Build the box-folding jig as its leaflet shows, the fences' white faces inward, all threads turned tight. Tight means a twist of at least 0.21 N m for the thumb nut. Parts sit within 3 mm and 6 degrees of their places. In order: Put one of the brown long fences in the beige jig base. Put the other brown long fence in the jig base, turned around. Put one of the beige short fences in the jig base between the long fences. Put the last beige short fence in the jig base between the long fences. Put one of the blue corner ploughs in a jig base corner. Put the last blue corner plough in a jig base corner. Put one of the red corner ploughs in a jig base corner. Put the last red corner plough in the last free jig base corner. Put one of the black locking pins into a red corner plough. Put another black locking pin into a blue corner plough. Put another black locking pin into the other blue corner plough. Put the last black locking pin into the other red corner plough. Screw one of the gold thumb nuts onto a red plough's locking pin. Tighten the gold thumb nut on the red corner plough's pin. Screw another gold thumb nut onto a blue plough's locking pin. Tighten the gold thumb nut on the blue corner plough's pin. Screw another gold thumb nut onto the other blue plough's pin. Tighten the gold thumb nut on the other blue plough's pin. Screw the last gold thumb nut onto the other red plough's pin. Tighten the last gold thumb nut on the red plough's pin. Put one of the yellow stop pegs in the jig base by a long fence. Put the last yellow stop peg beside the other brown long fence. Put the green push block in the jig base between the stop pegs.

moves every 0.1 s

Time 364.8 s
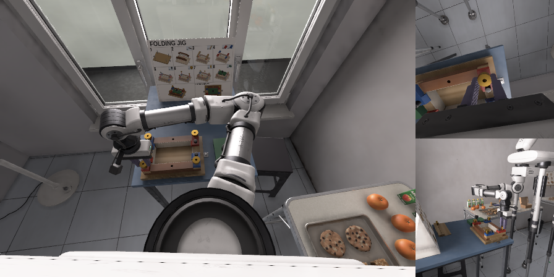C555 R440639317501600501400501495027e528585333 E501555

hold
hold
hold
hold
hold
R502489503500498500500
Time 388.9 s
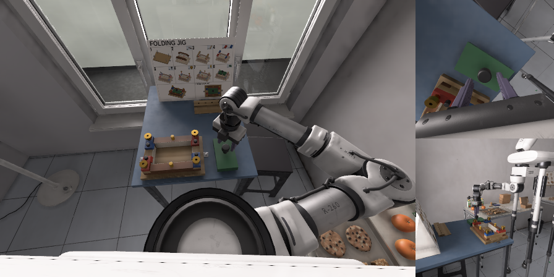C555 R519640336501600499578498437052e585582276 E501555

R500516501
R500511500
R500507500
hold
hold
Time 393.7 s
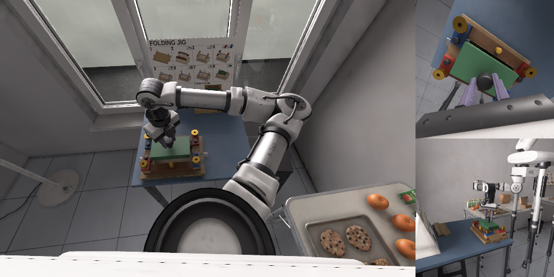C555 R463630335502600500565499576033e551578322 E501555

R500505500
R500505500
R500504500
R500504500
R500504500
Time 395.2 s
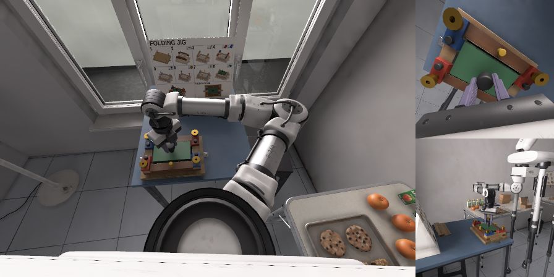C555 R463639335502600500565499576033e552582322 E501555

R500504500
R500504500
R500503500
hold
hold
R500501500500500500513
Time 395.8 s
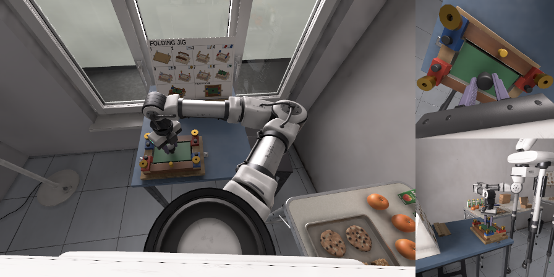C555 R463641335502600500565499576033e552583322 E501555

hold
hold
hold
hold
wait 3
R500490500
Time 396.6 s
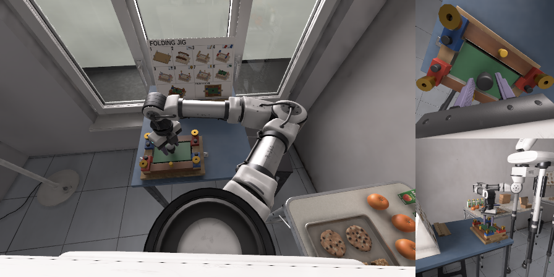C555 R463641335502600500565499576046e552583322 E501555

R500479499e499493501
R501468497
R501461495
R501458492
R501461490
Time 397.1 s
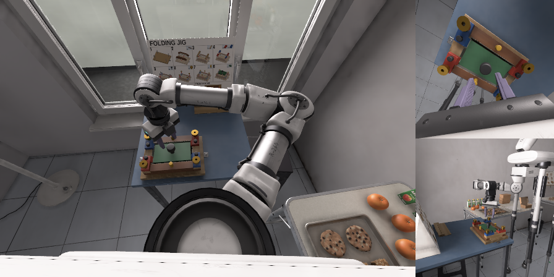C555 R463623333501600500565499576046e552575322 E501555

R501470491
R501480494e499483499
R500490497e499487499
Re501494499
hold
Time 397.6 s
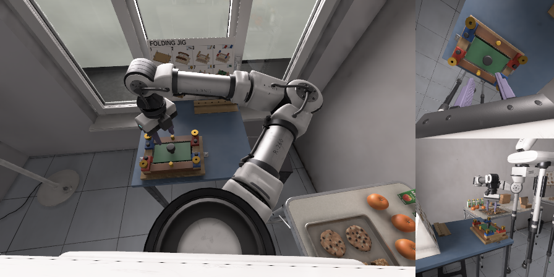C555 R464613330501600500565499576046e552567321 E501555

hold
hold
hold
hold
hold
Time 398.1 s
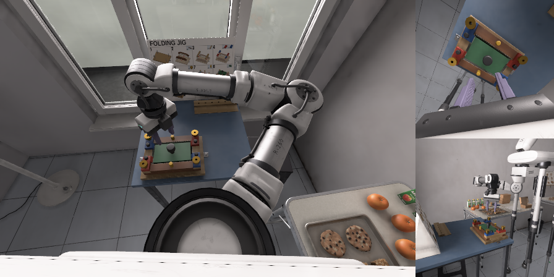C555 R464614330501600500565499576046e552567321 E501555

hold
hold
hold
hold
hold
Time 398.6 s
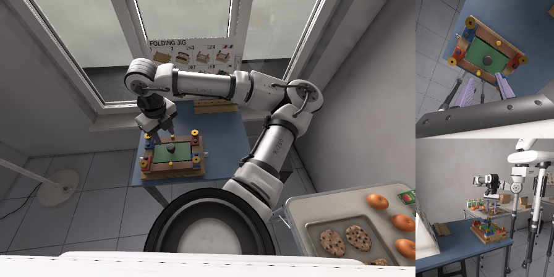C555 R464614330501600500565499576046e552567321 E501555

done
